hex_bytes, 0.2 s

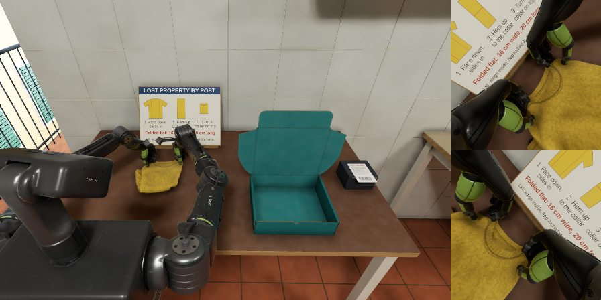R -228 755 932, -1 99 -10, -36 9 93, 28, tips 15 25 124, 21 68 125, 4 68 125, -12 68 122, -28 70 110. L -366 755 917, 1 100 -10, -39 -9 -92, 27, tips 15 -26 124, 21 -68 125, 4 -68 125, -12 -68 122, -27 -70 109. Base. Camera 1572, 0 60 80, 100 1 0

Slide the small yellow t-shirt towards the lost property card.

7FA7F87FD800800800FFF8279207987FE76A7D77FB7AF7E680080080080080080080780F81E800800800FFF8276C377F8008AC7CC80085F7DB800800800800800800800800800
